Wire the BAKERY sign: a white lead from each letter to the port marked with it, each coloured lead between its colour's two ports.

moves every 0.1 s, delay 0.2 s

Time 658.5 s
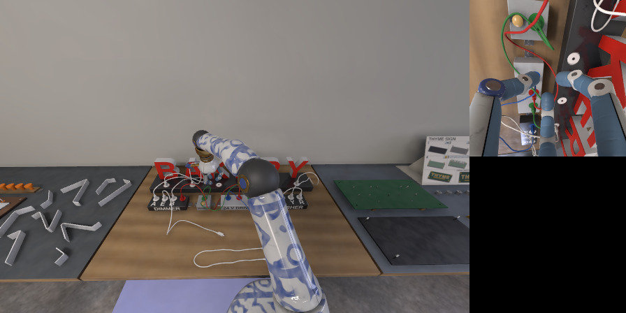C535 R471638394507599515539484590025t500480647i518510647m482510647e512565318

B505450501
B504458501
B502466500
B502474499
B501482500
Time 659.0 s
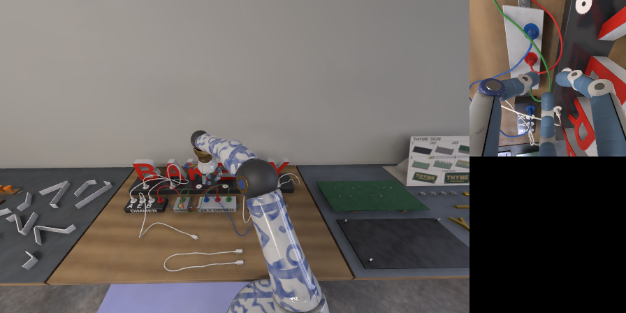C535 R469638393506599515539484590025t500480647i518510647m482510647e507565316

hold
hold
hold
hold
hold
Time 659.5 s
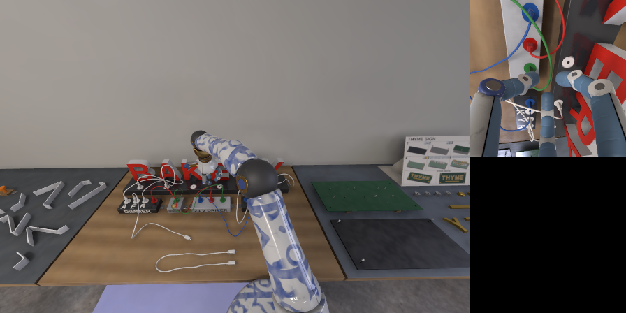C535 R469638393507599515539484590025t500480647i518510647m482510647e510565316

hold
hold
hold
R506499499497502501500
R515496499494504503500
R527494499487508507500
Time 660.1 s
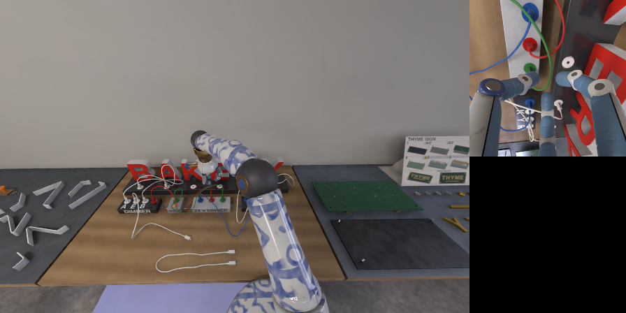C535 R470638393506599515540484590025t500480647i518510647m482510647e509565316

R535492497481512510500
R539493496477515514500
R539493495476517516500
R539494494476517518500
R538499494476517520500
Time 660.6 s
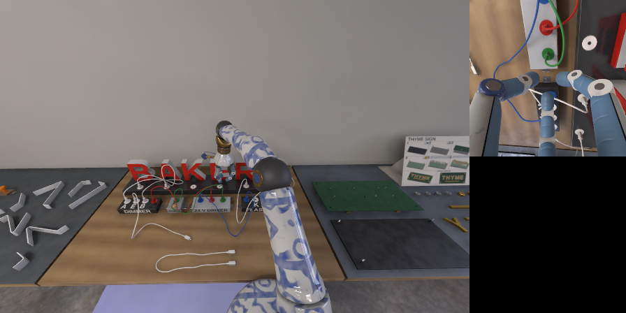C535 R486634391489598486557518580025t500480647i518510647m482510647e520569323

R536511496478517521500
R532525499480516521500
R518538504487511515500
R504545507494505507500
R495537503
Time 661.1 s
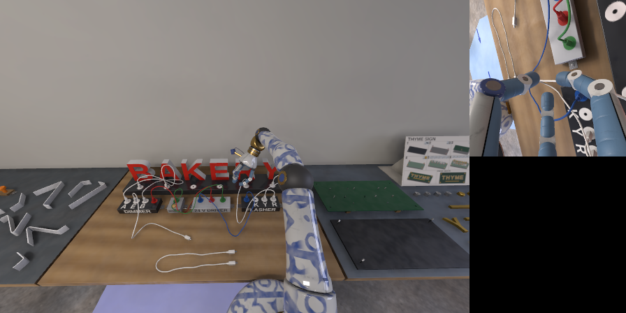C535 R503641390447575460560567545025t500480647i518510647m482510647e542585333

R495524499
R498511497
hold
hold
hold
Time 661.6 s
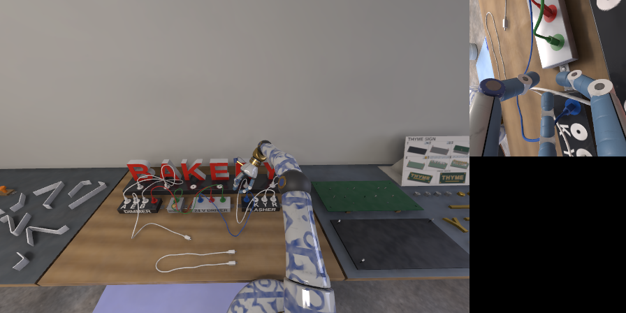C535 R502652391445573460559568543025t500480647i518510647m482510647e543591336

hold
hold
R498500497
R498499497
hold
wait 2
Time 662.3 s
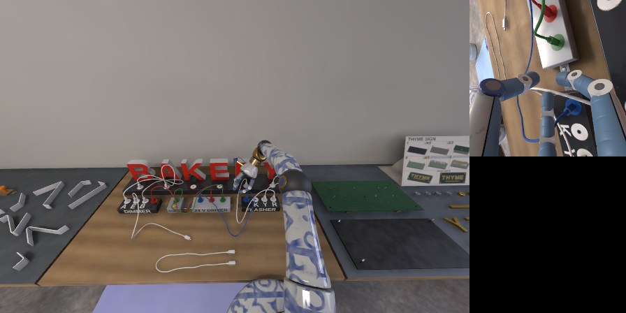C535 R502652391445573460559568543025t500480647i518510647m482510647e543590336

R499497498
R499492498
R499486498
R499482498
R498484498
R498489498
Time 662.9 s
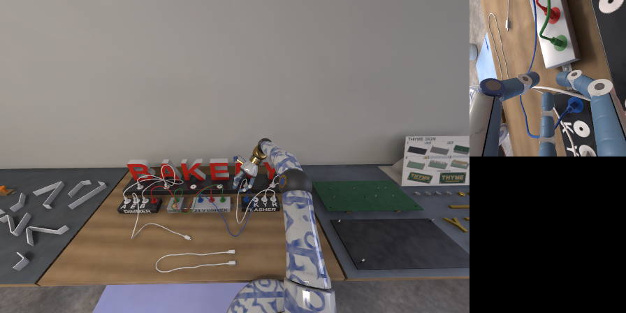C535 R502647391445573460559568543025t500480647i518510647m482510647e543588335

R499495499
hold
hold
hold
B500501500
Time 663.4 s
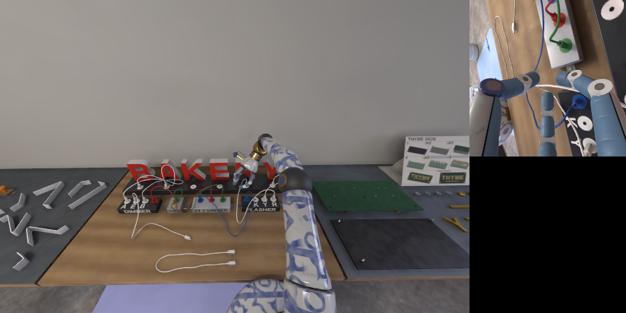C535 R502643391445573460559568543025t500480647i518510647m482510647e542587335

B500507500
B500518500
B500530500
B500540500
B501547500
B501550499
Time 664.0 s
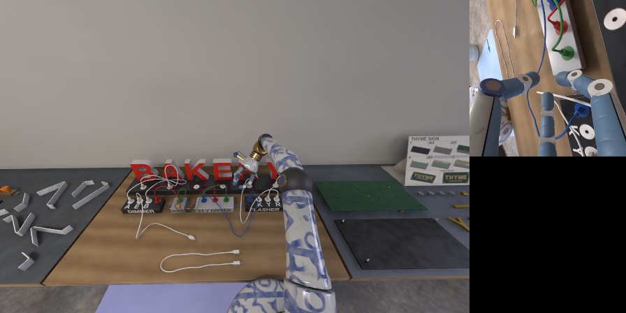C535 R502643391445573460559568543025t500480647i518510647m482510647e542587335

B501548499
B500543500
B500536501
B500524500
hold
